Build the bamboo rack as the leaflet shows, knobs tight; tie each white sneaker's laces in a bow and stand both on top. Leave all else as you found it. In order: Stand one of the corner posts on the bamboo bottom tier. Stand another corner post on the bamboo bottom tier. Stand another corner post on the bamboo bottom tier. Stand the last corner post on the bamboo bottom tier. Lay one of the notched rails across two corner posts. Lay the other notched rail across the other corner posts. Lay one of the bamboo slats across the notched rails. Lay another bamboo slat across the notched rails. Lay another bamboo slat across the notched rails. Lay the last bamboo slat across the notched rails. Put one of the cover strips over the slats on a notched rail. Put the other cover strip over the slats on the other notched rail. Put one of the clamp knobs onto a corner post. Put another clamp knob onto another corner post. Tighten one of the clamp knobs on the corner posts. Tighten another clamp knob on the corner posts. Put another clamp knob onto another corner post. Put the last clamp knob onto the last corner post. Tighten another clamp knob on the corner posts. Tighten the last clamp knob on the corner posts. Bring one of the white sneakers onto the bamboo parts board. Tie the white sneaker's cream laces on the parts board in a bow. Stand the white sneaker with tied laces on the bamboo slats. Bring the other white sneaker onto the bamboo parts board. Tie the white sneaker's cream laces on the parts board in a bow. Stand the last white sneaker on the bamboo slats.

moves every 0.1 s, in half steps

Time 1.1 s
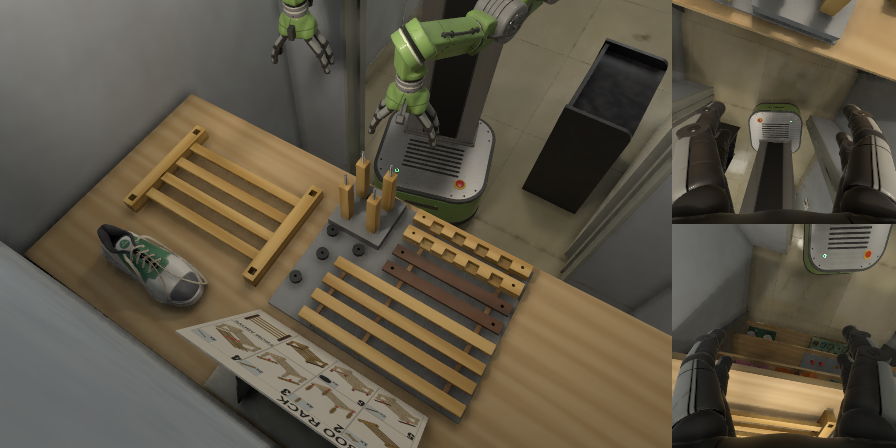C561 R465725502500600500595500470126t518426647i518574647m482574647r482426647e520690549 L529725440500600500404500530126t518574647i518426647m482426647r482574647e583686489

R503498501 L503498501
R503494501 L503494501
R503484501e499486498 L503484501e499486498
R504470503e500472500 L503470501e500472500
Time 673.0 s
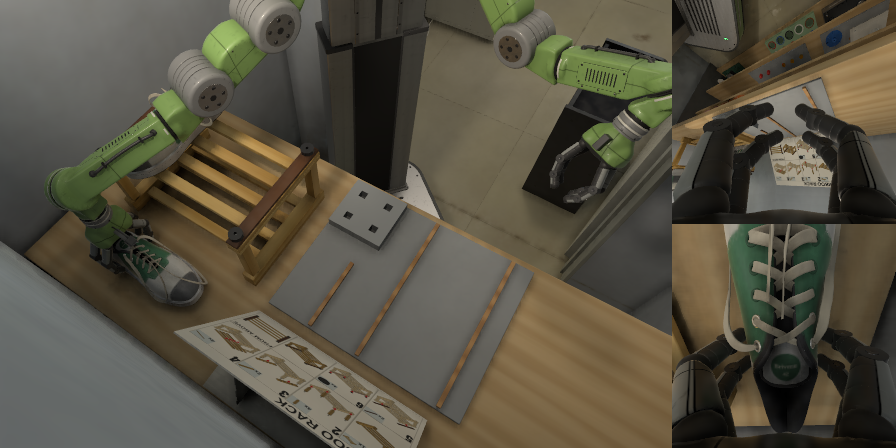C561 R368744372500600500447500415076t519452647i518544647m482545647r482455647e428662418 L607713390449582474545500411023t518519646i518481646m482492647r482531647e591680463

Rt500501500i500492499m500492499r500508499
Rt500517499i500476496m500476496r500525496
Rt500530497i500461490m500461490r500541490
Rt500528496i500458487m500458487r500545487
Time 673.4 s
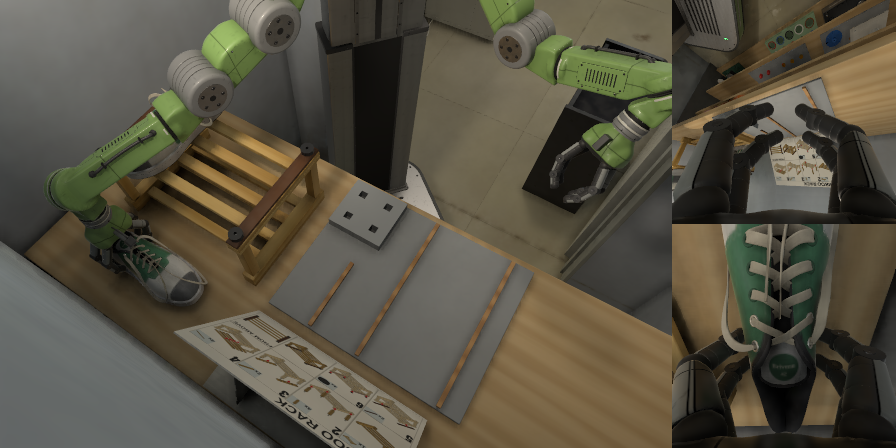C561 R368744372500600500447500416071t519453647i518540646m482542647r482456647e428662418 L607713390449582474545500411023t518519646i518481646m482492647r482531647e591680463

hold
hold
R501484502498500496500
R501470502497500495500
R498458501495500494500
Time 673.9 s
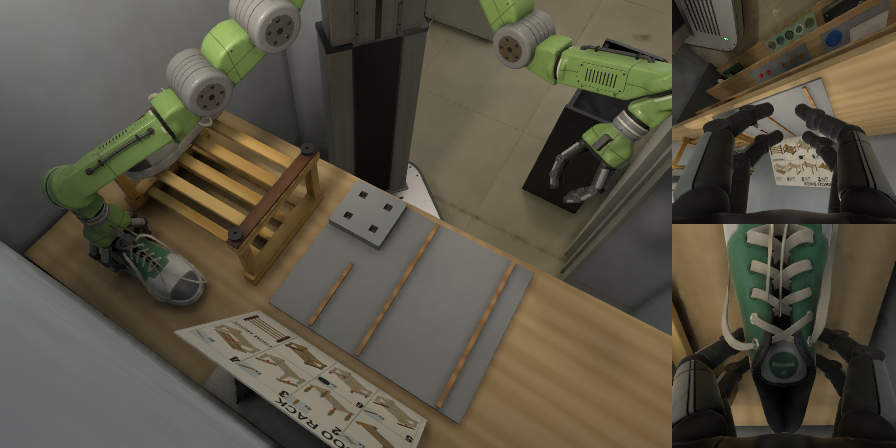C561 R368742372502600499447500415071t519453647i518540646m482541646r482456646e427661418 L607713390449582474545500411023t518519646i518481646m482492647r482531647e591680463

R500456504495500494500
R500454504495500491500
R501456502495500491500e489486501
R501458502495500491500e489488501
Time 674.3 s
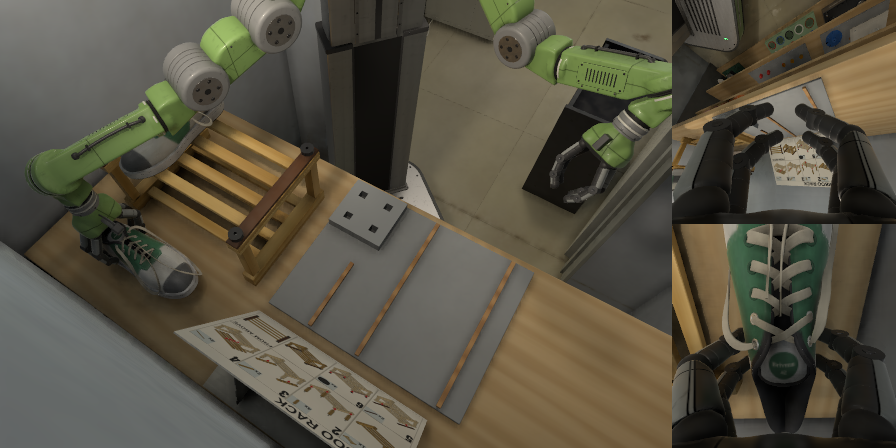C561 R368733372507600496447500415071t519453647i518540646m482541646r482456646e426659419 L607713390449582474545500411023t518519646i518481646m482492647r482531647e591680463

R501464502496500493500
R499474503495500496500
hold
R502494504
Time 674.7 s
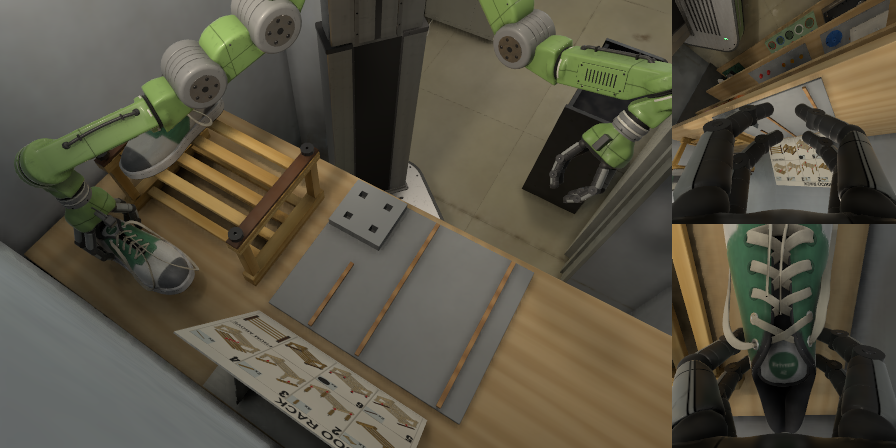C561 R368729372509599493447500415071t519453647i518540646m482541646r482456646e426658420 L607713390449582474545500411023t518519646i518481646m482492647r482531647e591680463

hold
hold
hold
R502470499499500498500
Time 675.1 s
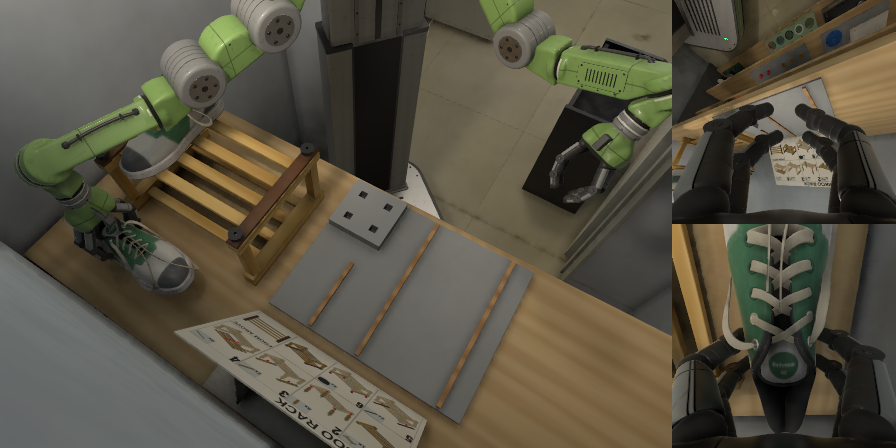C561 R368729372510599494447500415071t519453647i518540646m482541646r482456646e425658420 L607713390449582474545500411023t518519646i518481646m482492647r482531647e591680463

R503444496
R502420495
R504410495
R503400494
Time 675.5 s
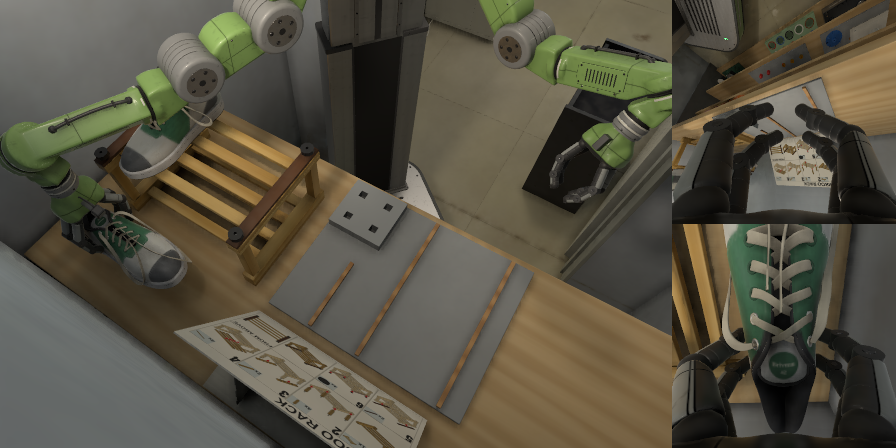C561 R368715370509599493447499415071t519453647i518540646m482541646r482456646e426653419 L607713390449582474545500411023t518519646i518481646m482492647r482531647e591680463

R505402493
R505402493
R508402494
R511402494499498498500e497448490
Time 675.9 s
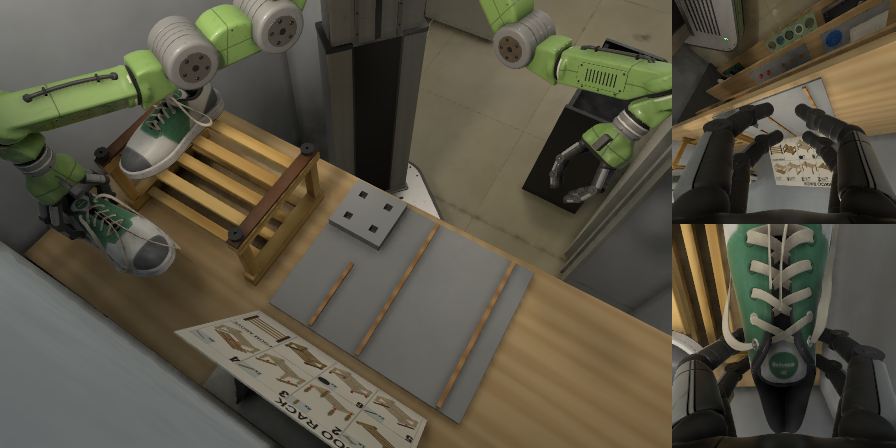C561 R369698369509599493447499416071t519453647i518540646m482541646r482456646e425643418 L607713390449582474545500411023t518519646i518481646m482492647r482531647e591680463

R517402494499496498500
R529408487501490497500
R544418480501482497500
R560440473499472498500
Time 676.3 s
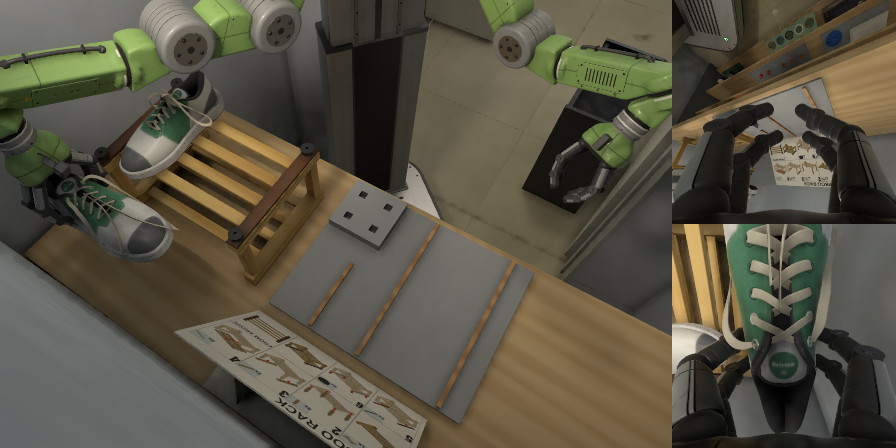C561 R375677365510599494453500412071t519453647i518540646m482541646r482456646e427632416 L607713390449582474545500411023t518519646i518481646m482492647r482531647e591680463

R572462470499466498500
R576480468501462497500
R576488468501462497500
R576494468501462497500
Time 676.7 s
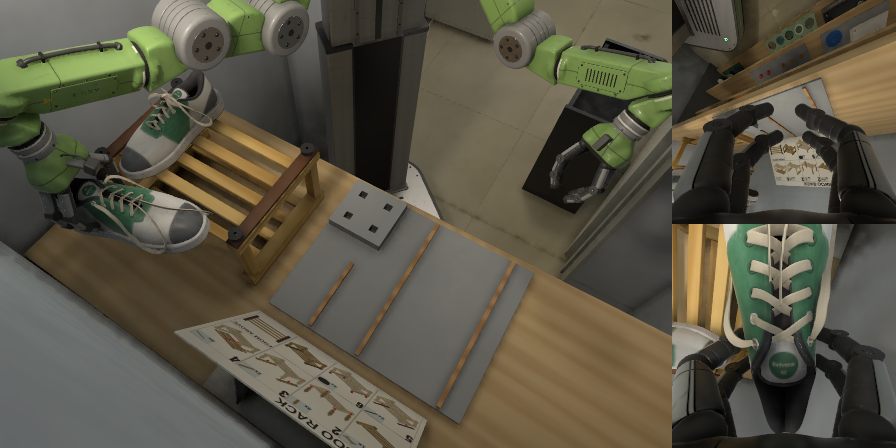C561 R389673358511599497477500403071t519453647i518540646m482541646r482456646e435629413 L607713390449582474545500411023t518519646i518481646m482492647r482531647e591680463

R576494468499460498500
R576494468499460498500
R577494471499462498500e533504481
R582496471501462497500
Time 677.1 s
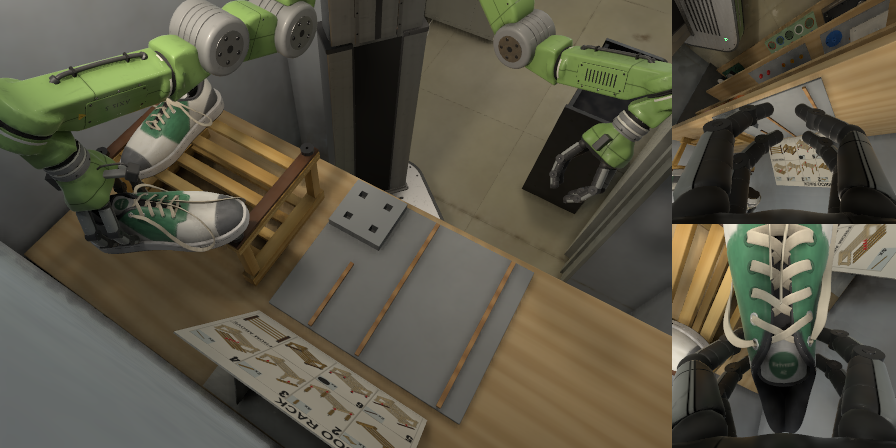C561 R405672350511599500506499400071t519453647i518540646m482541646r482456646e443630410 L607713390449582474545500411023t518519646i518481646m482492647r482531647e590680463

R585498472501462497500
R588498475499462498500
R588500479499462498500
R592500482501464497500
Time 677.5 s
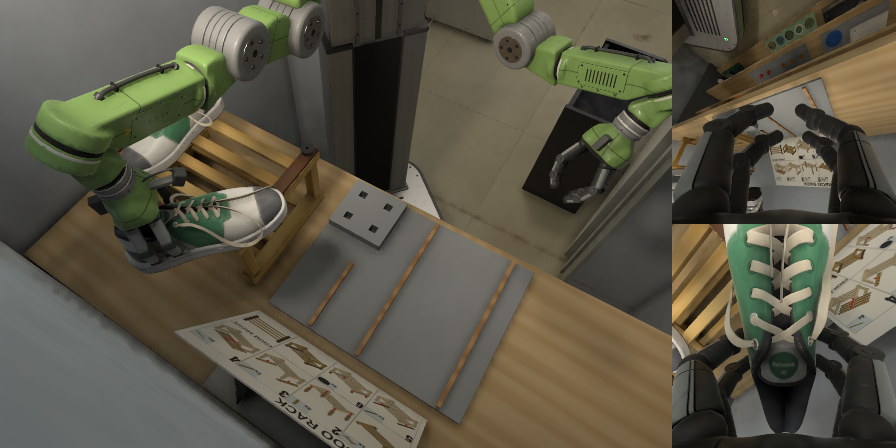C561 R421673344511599503530500405071t519453647i518540646m482541646r482456646e452631408 L607713390449582474545500411023t518519646i518481646m482492647r482531647e590680463

R593500484501464497500
R593502484502464499500
R593502484500464500500
R593502484499464498500
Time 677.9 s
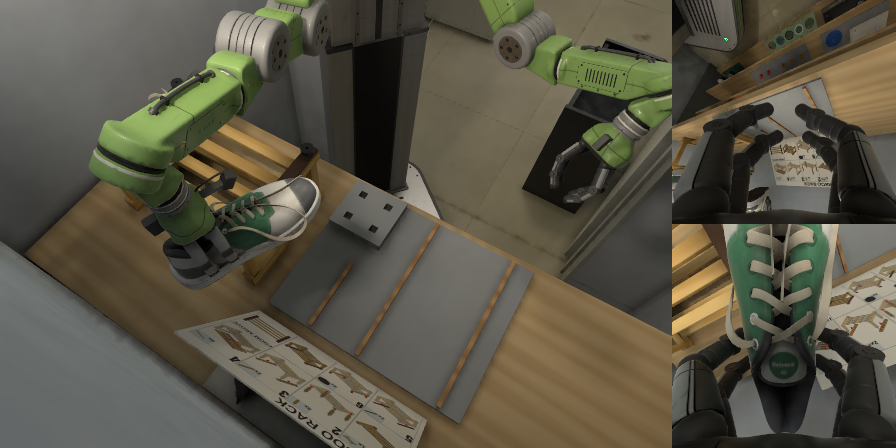C561 R442674339509599507557500418071t519453647i518540646m482541646r482456646e461632406 L607713390449582474545500411023t518519646i518481646m482492647r482531647e590680463

R591502484501466497500
R591504489501466497500
R592506491501466497500
R592510495499468498500
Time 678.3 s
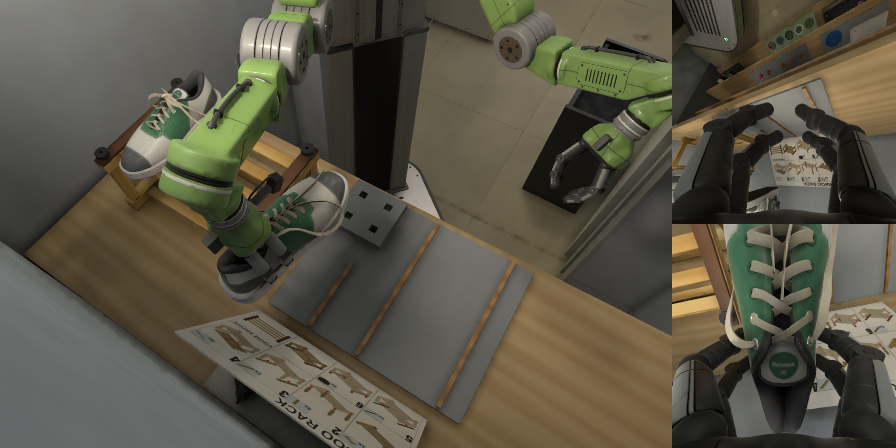C561 R462676336508599509576500435071t519453647i518540646m482541646r482456646e469633404 L607713390449582474545500411023t518519646i518481646m482492647r482531647e590681463

R592514500500470500500
R590520505502472499500
R592520509501474497500
R590522510501474497500
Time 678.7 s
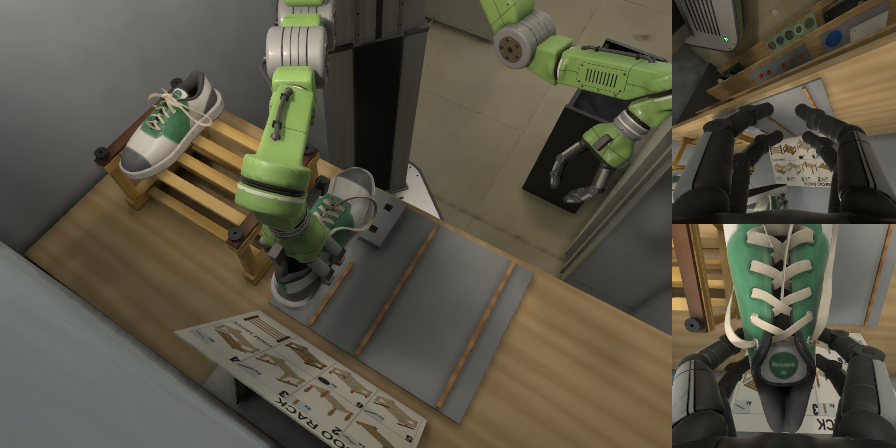C561 R481680335505599510588500453071t519453647i518540646m482541646r482456646e478636404 L607713390449582474545500411023t518519646i518481646m482492647r482531647e590680463

R589522510502474499500 L499498503
R589522510500474500500
R590522512499474498500
R588524513501474497500e539506498
